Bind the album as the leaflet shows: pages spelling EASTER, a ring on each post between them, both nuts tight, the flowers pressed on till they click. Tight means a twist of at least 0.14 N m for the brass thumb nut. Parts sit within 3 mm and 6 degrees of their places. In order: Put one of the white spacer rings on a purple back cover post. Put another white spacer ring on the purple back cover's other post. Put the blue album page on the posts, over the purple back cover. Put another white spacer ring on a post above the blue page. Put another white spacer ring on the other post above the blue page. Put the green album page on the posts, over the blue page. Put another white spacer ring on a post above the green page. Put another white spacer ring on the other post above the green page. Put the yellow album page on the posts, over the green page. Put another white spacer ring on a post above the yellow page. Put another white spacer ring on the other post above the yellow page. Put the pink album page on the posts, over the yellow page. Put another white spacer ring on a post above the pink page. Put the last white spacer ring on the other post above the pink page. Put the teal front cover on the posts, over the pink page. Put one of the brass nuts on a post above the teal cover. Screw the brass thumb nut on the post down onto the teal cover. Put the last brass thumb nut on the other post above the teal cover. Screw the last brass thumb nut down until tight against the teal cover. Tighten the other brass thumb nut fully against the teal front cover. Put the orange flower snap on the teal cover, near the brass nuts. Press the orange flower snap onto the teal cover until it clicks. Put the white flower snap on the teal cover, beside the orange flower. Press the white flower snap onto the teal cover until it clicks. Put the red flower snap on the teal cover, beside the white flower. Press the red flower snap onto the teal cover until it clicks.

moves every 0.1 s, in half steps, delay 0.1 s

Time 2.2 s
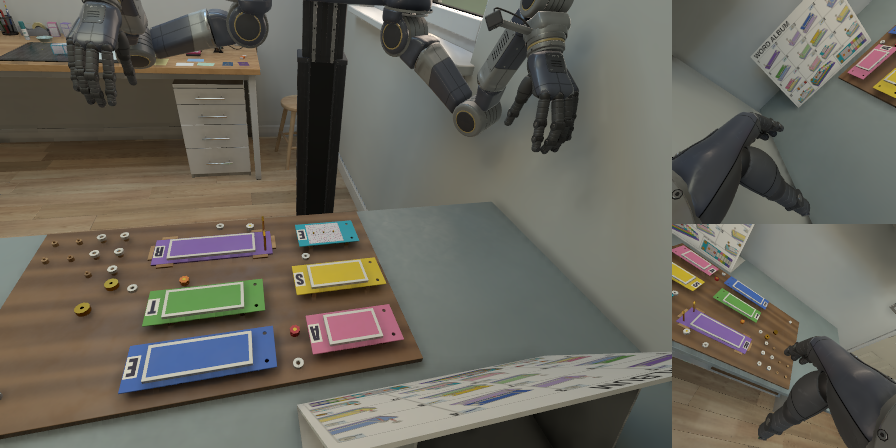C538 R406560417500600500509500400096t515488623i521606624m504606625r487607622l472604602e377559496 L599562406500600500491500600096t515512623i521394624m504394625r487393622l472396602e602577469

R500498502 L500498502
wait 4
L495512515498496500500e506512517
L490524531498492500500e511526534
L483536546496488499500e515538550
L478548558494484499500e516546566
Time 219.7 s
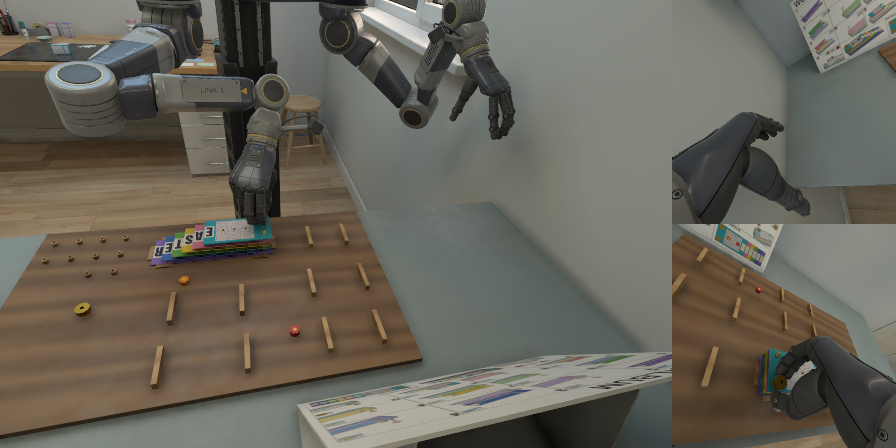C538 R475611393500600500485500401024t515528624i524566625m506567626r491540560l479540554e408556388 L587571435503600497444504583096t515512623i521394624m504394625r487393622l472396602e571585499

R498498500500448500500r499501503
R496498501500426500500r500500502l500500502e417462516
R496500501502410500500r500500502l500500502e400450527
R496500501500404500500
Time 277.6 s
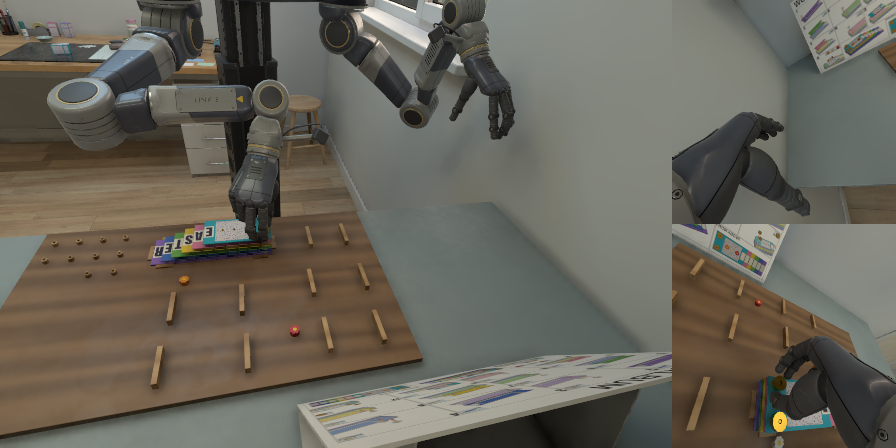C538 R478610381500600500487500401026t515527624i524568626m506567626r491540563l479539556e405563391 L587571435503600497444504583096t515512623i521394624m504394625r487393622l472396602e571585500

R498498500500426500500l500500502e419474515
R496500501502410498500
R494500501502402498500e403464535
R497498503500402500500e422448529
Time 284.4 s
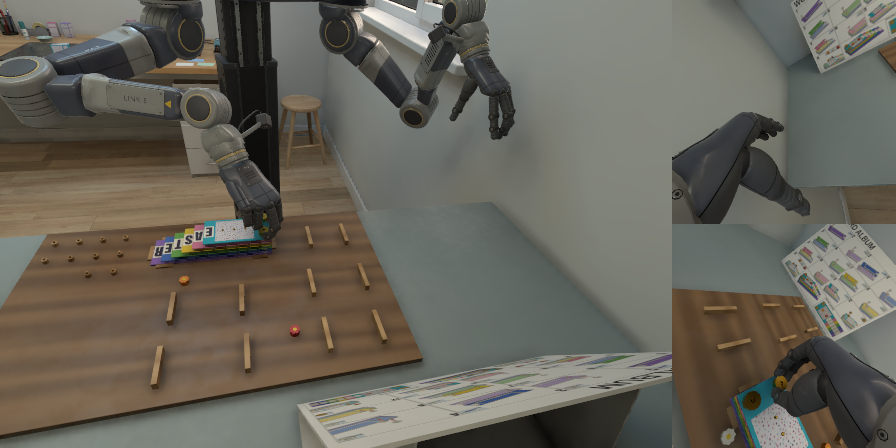C538 R478611381500600501571500430013t516533624i524560625m507562626r490541559l479540553e379560400 L587571435503600497444504583096t515512623i521394624m504394625r487393622l472396602e571585500

R498500500498602502500e603534466
R498498502498596502500r500501499l500501499
R498498502498580502500e590522483
R497498503500556500500t500508498i499496499m499494498
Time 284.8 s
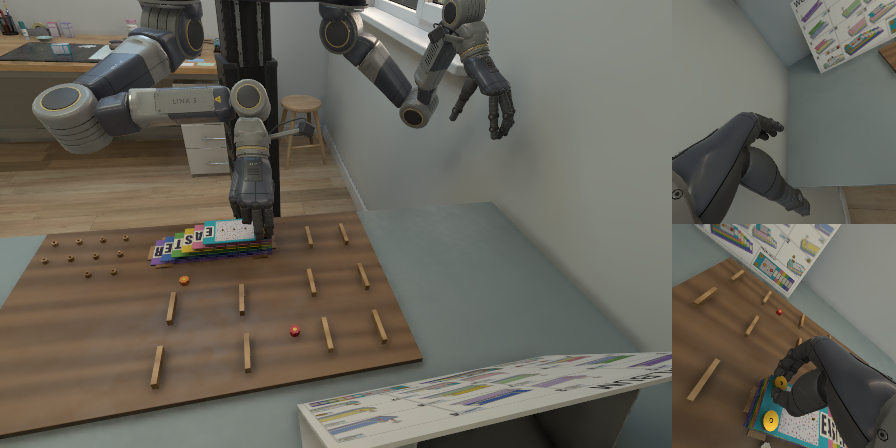C538 R478611381500600500507500400013t516532624i524560625m507562626r490542557l478541552e398568394 L587571435503600497444504583096t515512623i521394624m504394625r487393622l472396602e571585500

R497498503500528500500t500501500i500499500m500499500r500499500l500499500
Rt500499500i500501500m500501500l500499501
R496500501500502502500t500498500i500503500m500503500
Rt500497500i500504500m500503500
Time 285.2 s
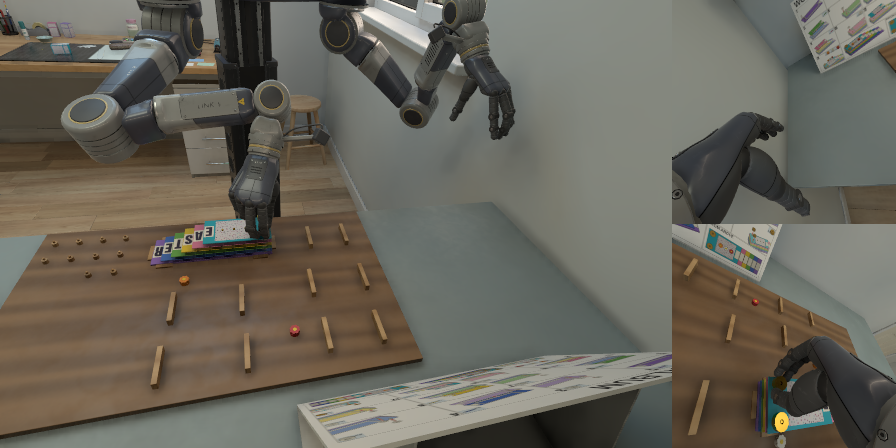C538 R478610381500600500480500402017t516531624i524562626m507563626r490541557l478541552e407570393 L587571435503600497444504583096t515512623i521394624m504394625r487393622l472396602e571585500

Rt500496500i500504500m500504500
Ri500503500r500500501
Ri500502500r500500503l500500503
R498500502500496498500t499499500m500501499r500499504
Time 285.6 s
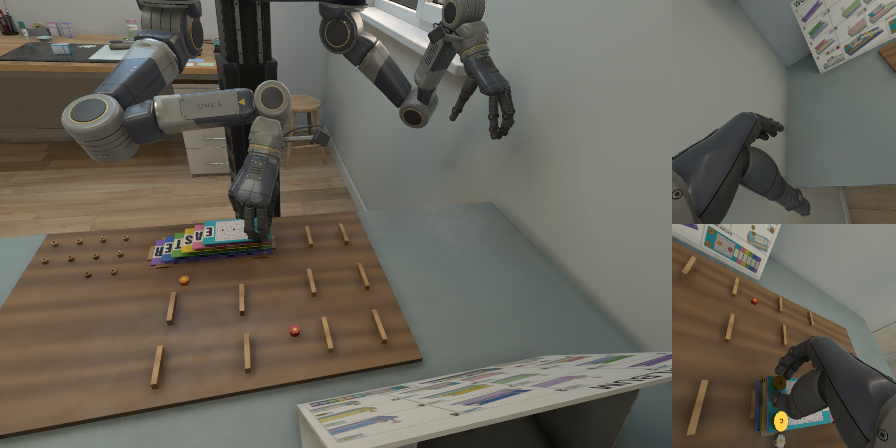C538 R478611381499600500480500402024t516527624i524566626m507567626r490541557l478541552e407570393 L587571435503600497444504583096t515512623i521394624m504394625r487393622l472396602e571585500

R498500502500490498500r500499506l501499502
R498498500500478500500l501500502
R498498500500460500500r500500504l501498503e459482500
R498500500500440500500
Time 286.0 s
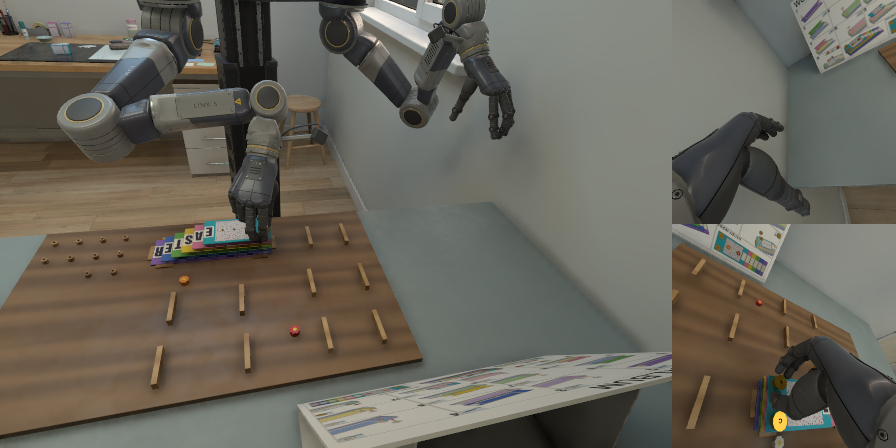C538 R478611381500600500488500401026t515526624i524567626m507568625r491540563l478540555e404570393 L587571435503600497444504583096t515512623i521394624m504394625r487393622l472396602e571585500

R496498501500420500500r500500502l500499503e412476519
R496498501500406500500e401468527
R496498501500400500500
R497498503502404498500e426450526
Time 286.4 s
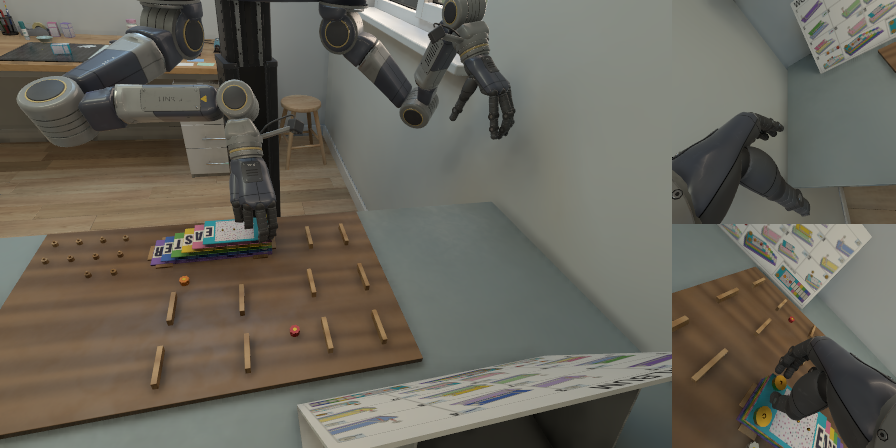C538 R477611380499600500544500410026t515526624i524567626m507568625r491540565l479539559e387564397 L587571435503600497444504583096t515512623i521394624m504394625r487393622l472396602e571585500

R498498500502414498500
R498498498500422498500e475454507
R500498498500426498500
R500496498502428498500
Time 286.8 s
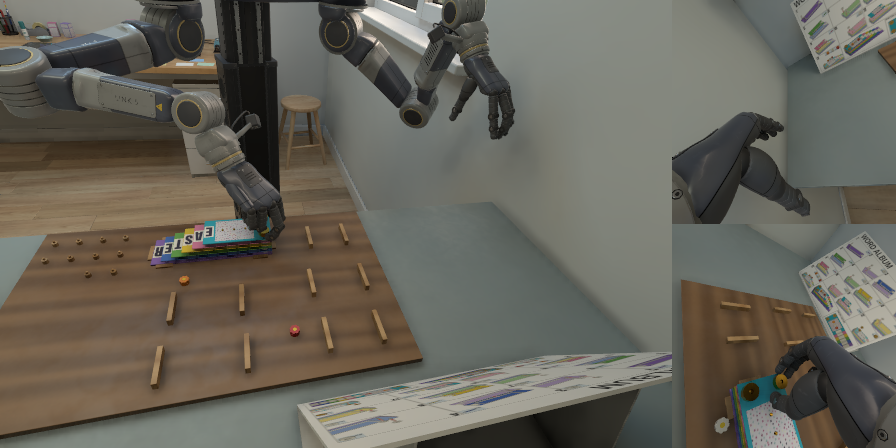C538 R477611381499600500590501457026t515526624i524567626m507568625r491540566l478539559e376554400 L587571435503600497444504583096t515512623i521394624m504394625r487393622l472396602e571585500

R500496498502428498500
R498498500500422498500
R498500500500414500500
R500500502500418500500
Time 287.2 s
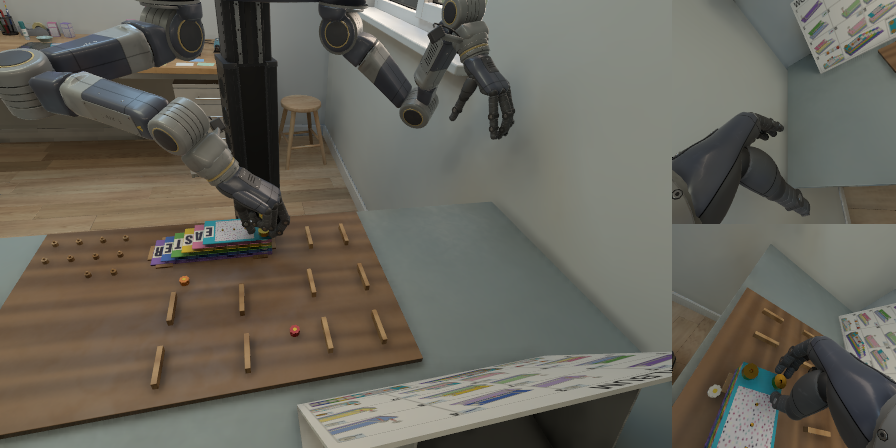C538 R477611380500600500599500511026t515526624i524567626m507568625r491540566l478539559e378556399 L587571435503600497444504583096t515512623i521394624m504394625r487393622l472396602e571585500

R502498502500430500500t500501500i500498500e554504474
R500498502500454500500t500505500i500494500m500495500
R498498500500480500500
Rt500505500i500494500
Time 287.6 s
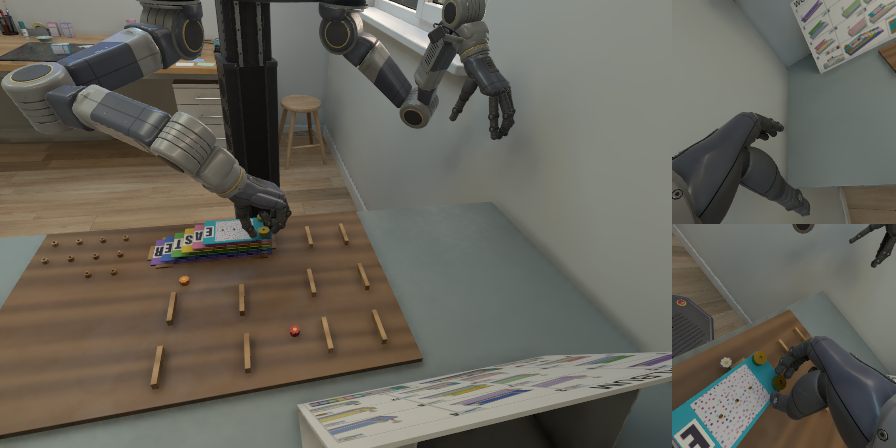C538 R477610380500600500582500558023t515528624i524565626m507567625r491540566l478539559e388559395 L587571435503600497444504583096t515512623i521394624m504394625r487393622l472396602e571585500

R498500500t500504500i499499499m500495500
R498500500500518500500t500504500m499500500
R498500500500542500500t500504499i499495499m499498499e466500515
R497500503498564500500t501509497i499492498m499496498r500501498l501501498
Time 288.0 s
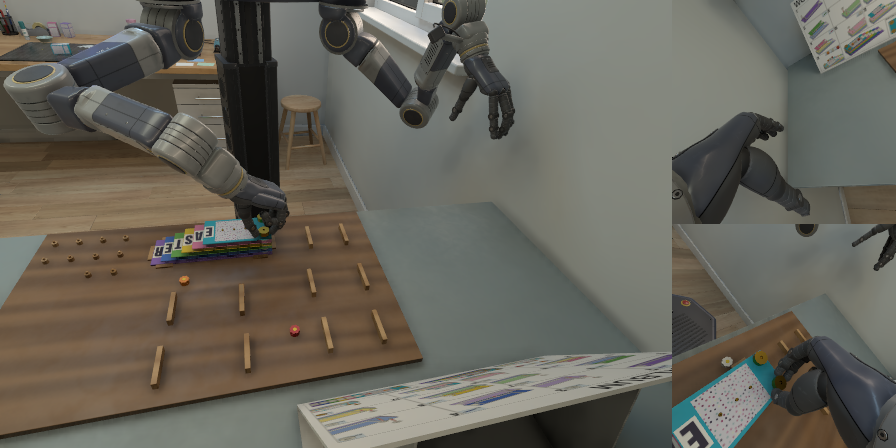C538 R477610380500600500583500555017t515531625i524563625m507563626r491540566l478539559e388559395 L587571435503600497444504583096t515512623i521394624m504394625r487393622l472396602e571585500

R497500503498582500500t501513495i499490498m500492497r500500497e448478523
R498500502500586500500l501501497
R498500502500580498500t502511496r500500497
R498500500500574498500r500500497l500500498e483480508
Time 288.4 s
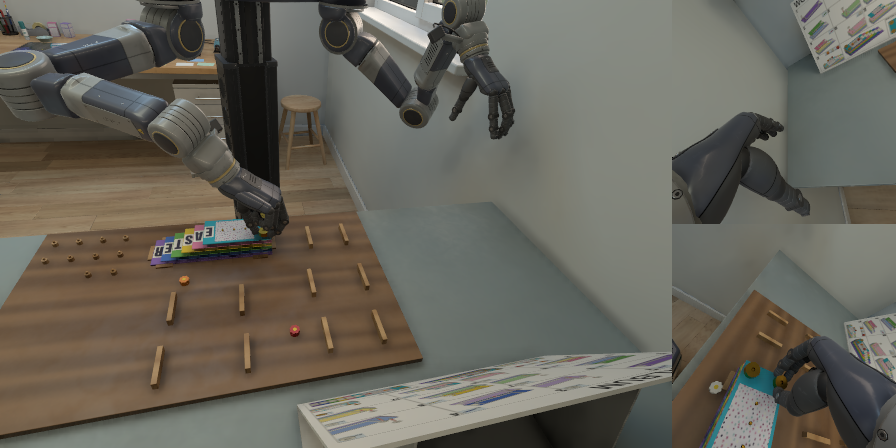C538 R477611380499600500600501495013t514534624i524560626m506563625r491540563l479540557e376553400 L587571435503600497444504583096t515512623i521394624m504394625r487393622l472396602e571585500

R498500500500572500500l500500498
R498500502500572502500r499500497l500500498
R498500502498574500500
R498500502498582500500t503511497r500501497l500501498
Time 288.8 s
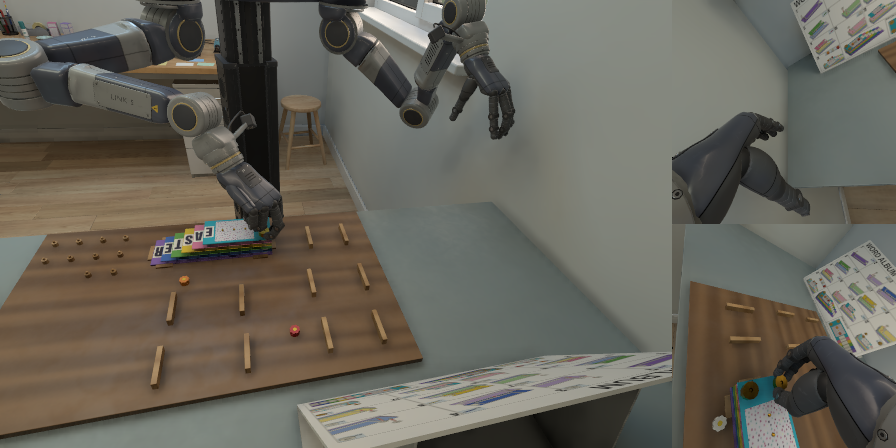C538 R477611381500600501587501450013t514534623i525560626m506563625r490540560l479540554e376552400 L587571435503600497444504583096t515512623i521394624m504394625r487393622l472396602e571585500

R498498500500592500500
R498498500500598500500
R500500500500600500500r499501499l500501498e604532468
R500500500498592500500
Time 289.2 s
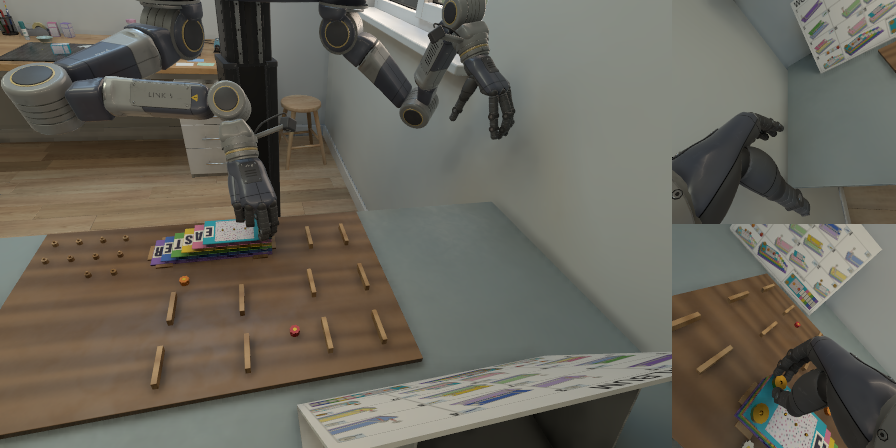C538 R478611381500600500537500407013t515533624i525560626m506562625r491541557l479541552e389561395 L587571435503600497444504583096t515512623i521394624m504394625r487393622l472396602e571585500

R498498500498574502500m500495498
R497498503500548502500t501506499i499497499m500498499l500500501
R497500503500522502500t501500500i500501500m500501500r501500500
R497500503500490500500t500499500i500502500m500502500e489490498
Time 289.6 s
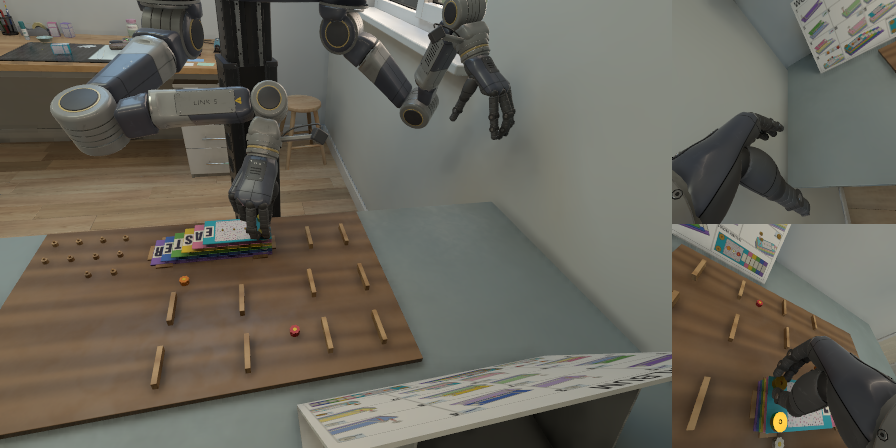C538 R478611380500600500483500402013t514532624i525559626m506562625r490542557l478542551e406566392 L587571435503600497444504583096t515512623i521394624m504394625r487393622l472396602e571585500

R496498501500460500500t500497500i500503500m500503500e457478501
R496498501500432500500t500496500i500504500m500504500
R496500501500412500500t500495500i500507500r500499502l500500501e404472520
R496500501500400500500i499505500l501497503
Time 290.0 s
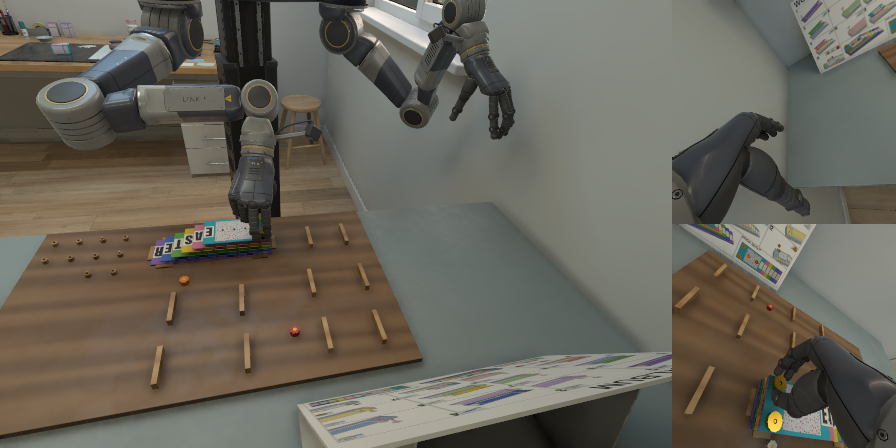C538 R478611380500600500509500400020t514529624i525563626m506565625r491542557l478542552e398563392 L587571435503600497444504583096t515512623i521394624m504394625r487393622l472396602e571585500

R497498503502396500500t500499500r499499506l501497504e405462534
R498498502502404500500r499499504l500499502e430444525
R498498500500418498500l500500502e458440515
R498498498500426498500r500500502l500500502
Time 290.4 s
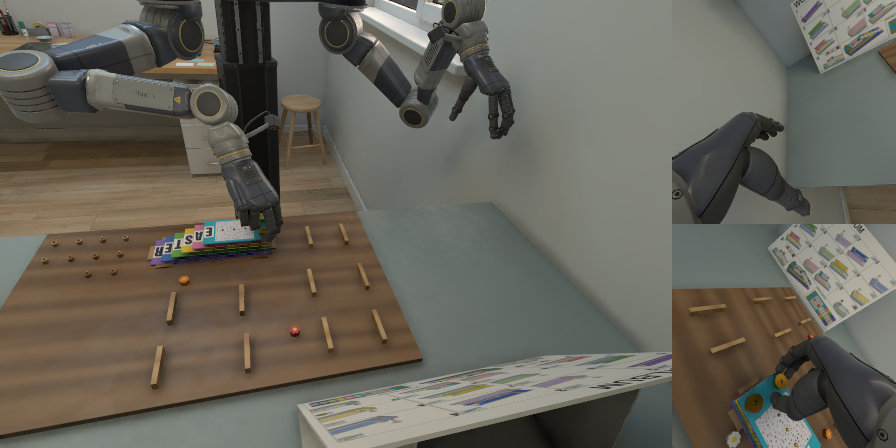C538 R477611381498600500574502432026t515526624i524568626m506567625r490540562l479539556e379554398 L587571435503600497444504583096t515512623i521394624m504394625r487393622l472396602e571585500

R500496498502430498500r500500502l501499503
R500496498502432498500r500500502l500500502
R500496498499430496500r500500502l501500502
R502498500500422498500l500500501e522572497
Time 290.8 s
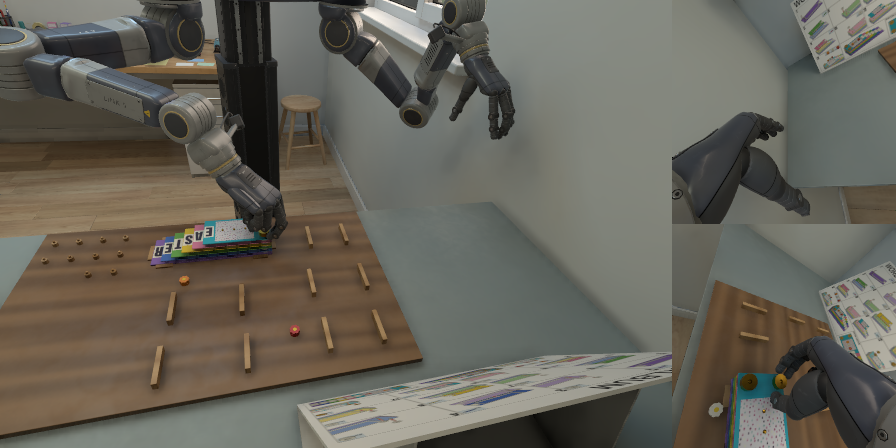C538 R477611380498600500598501479026t515527624i524568626m506567625r490540564l479539558e376548399 L587571435503600497444504583096t515512623i521394624m504394625r487393622l472396602e571585500

R500498502500414500500e545576488
R498500502502416500500
R500500500500426500500
R500498500500448500500t500505500i500493499m500495500
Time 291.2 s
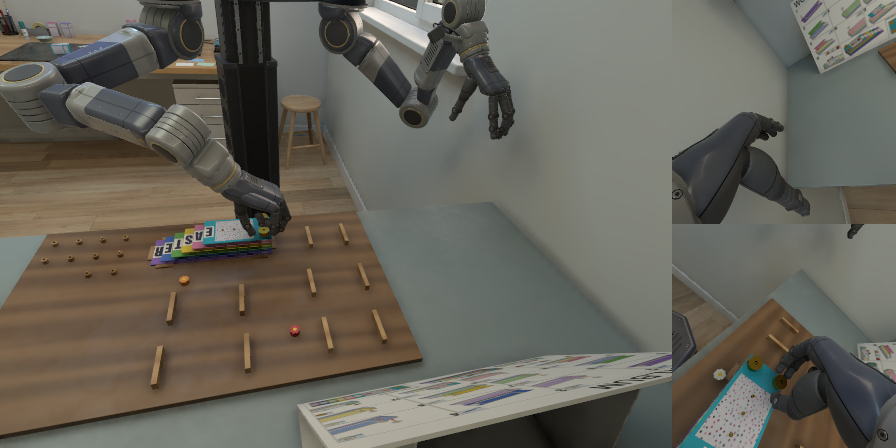C538 R477611380500600500592500539026t515527624i524568626m506567625r490540566l478539559e384561397 L587571435503600497444504583096t515512623i521394624m504394625r487393622l472396602e571585500

R500498502500476500500
Ri500494500m500495500
Rt500504500i500501500
R496500501500516500500t500504500m500501500e488494502
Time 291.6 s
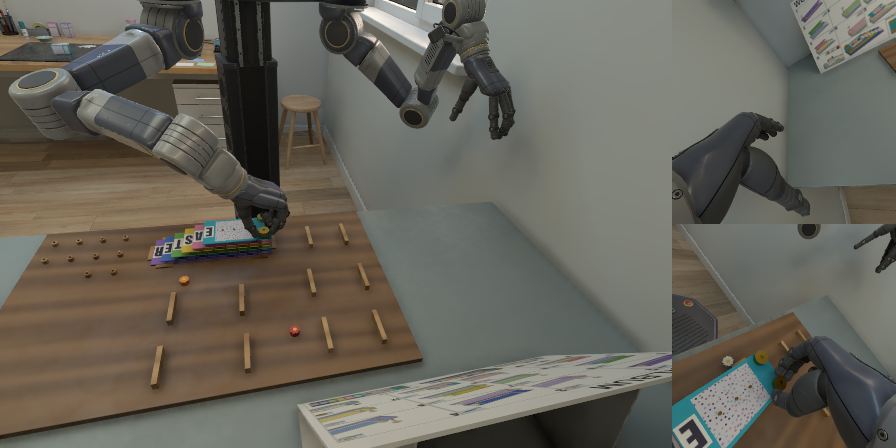C538 R477611380500600500580500560017t515531624i524562625m506563625r490540566l478539559e389561395 L587571435503600497444504583096t515512623i521394624m504394625r487393622l472396602e571585500

R498500500500540500500t501500500i500498500m500499500
R498500502498562500500t501505498i499494499m500496498r500501499
R497500503498580500500t501509497i499491498m500493498r500500497l501501498e446488526
R497498503500586498500t501511497m500494498l501501497
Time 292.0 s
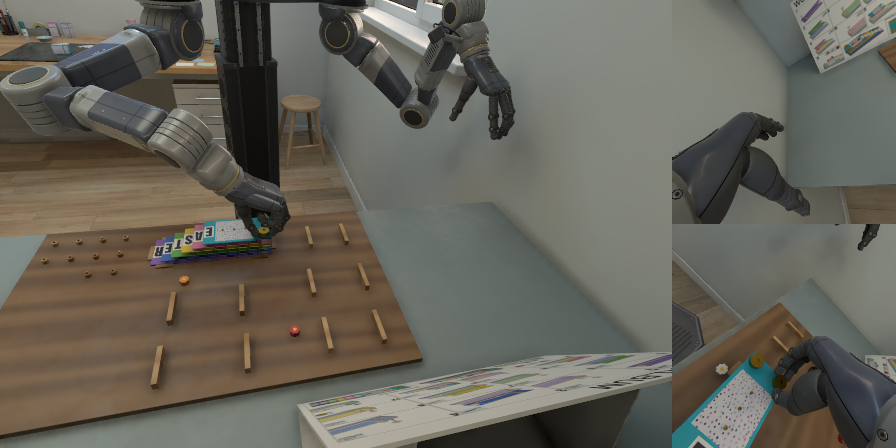C538 R477611380499600500593501536016t515532624i524563626m506563625r490540565l478539559e383560397 L587571435503600497444504583096t515512623i521394624m504394625r487393622l472396602e571585500

R498498502500582498500t502511497i498492498m500494498r500500497
R498500502500576500500t503512496i498491497m500493497r500500497l501500498e483484508
R498500502500574500500r500500497l501500498
R498500502500576500500r500500497l500500498
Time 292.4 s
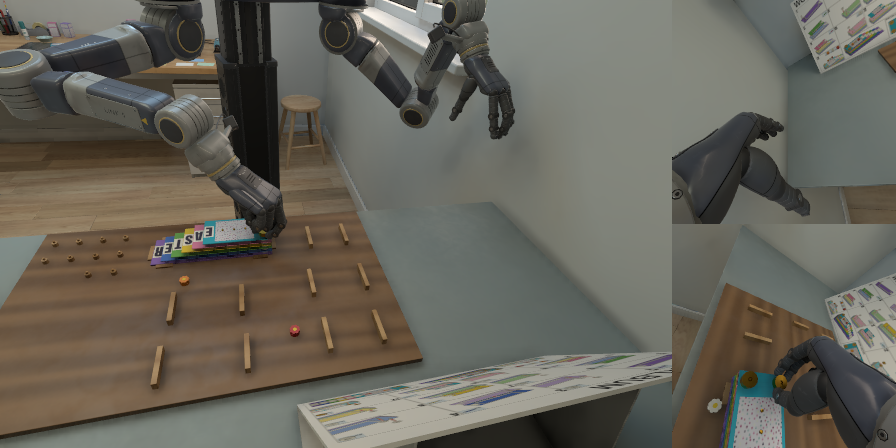C538 R477611380500600500597500476014t514533624i524562626m507562625r490540562l479540556e375556401 L587571435503600497444504583096t515512623i521394624m504394625r487393622l472396602e571585500

R498498502500576500500r500501497l500500498
R498498502498584500500
R500498502498594500500r500501498l500501498
R500498502500600500500
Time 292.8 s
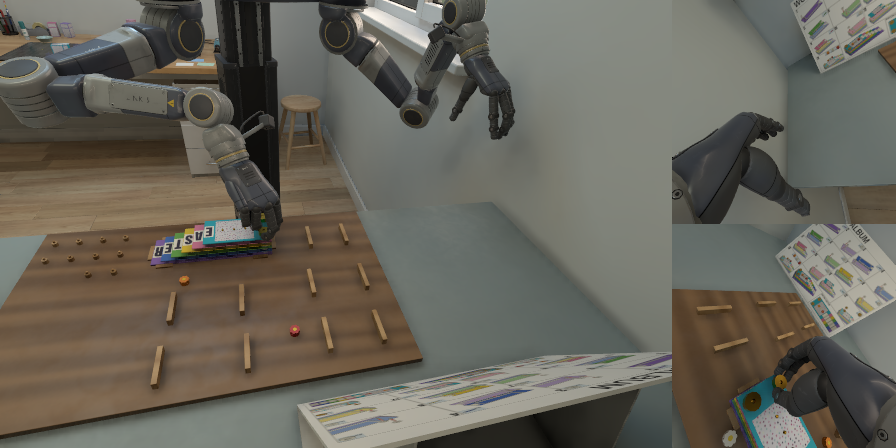C538 R477611381500600500567500426014t514533624i524562626m507561625r490541558l479540554e380560399 L587571435503600497444504583096t515512623i521394624m504394625r487393622l472396602e571585500

R500498502500602500500e607530467
R500498500500590502500m499495498r500501499l500501499
R500498502498572502500t503511497i498493498
R498498502500546502500t501505499i499497499m500498499
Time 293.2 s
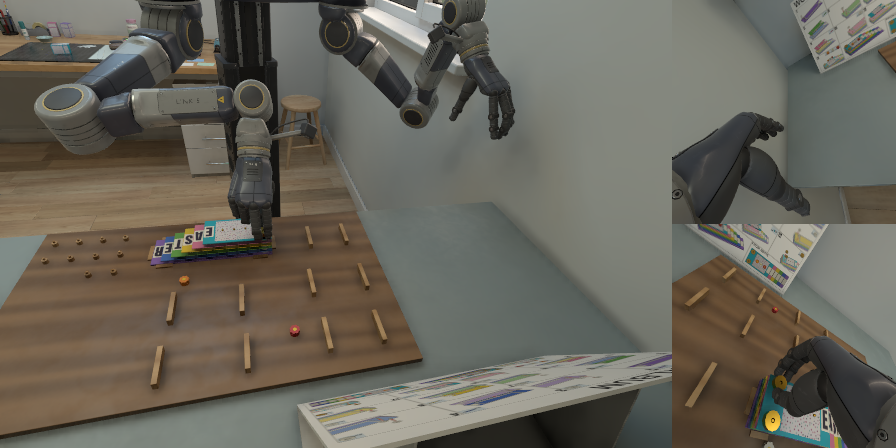C538 R478611380501600500501500400014t514533624i524561625m507561625r490541557l478541552e400568393 L587571435503600497444504583096t515512623i521394624m504394625r487393622l472396602e571585500

R498498502500520502500t500499500i500501500m501500500r500499501l500499501
Rt500499500i500502500m501502500
Rt500498500i500503500m500503500
Rt500497500i500504500m500504500
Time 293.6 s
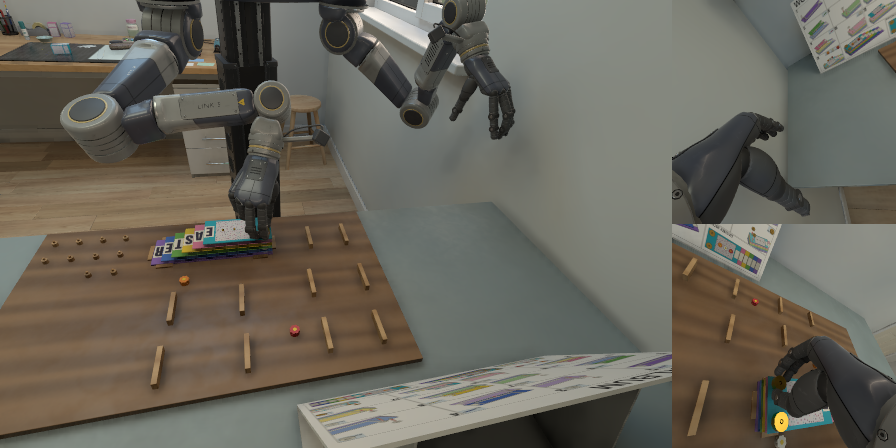C538 R478611380500600500480500402017t514531624i524563626m507562625r490541557l478540552e407570393 L587571435503600497444504583096t515512623i521394624m504394625r487393622l472396602e571585500

hold
Rm500503500r500500502l501500502
Rt501498500i500501500r500500504l501499504
R498500500500494500500
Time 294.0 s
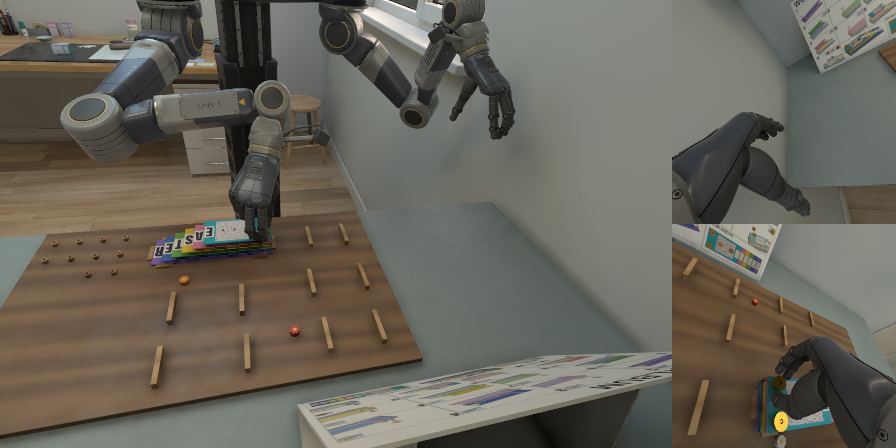C538 R478611381500600500480500402024t514528624i524567626m507566625r490541558l478540553e407570393 L587571435503600497444504583096t515512623i521394624m504394625r487393622l472396602e571585500

R498500500500486500500l500500503
R498498500500472500500r500500502l500500503e469486500
R498498502500454500500l500500502
R496500501500434500500r500500502l500500502e425478512
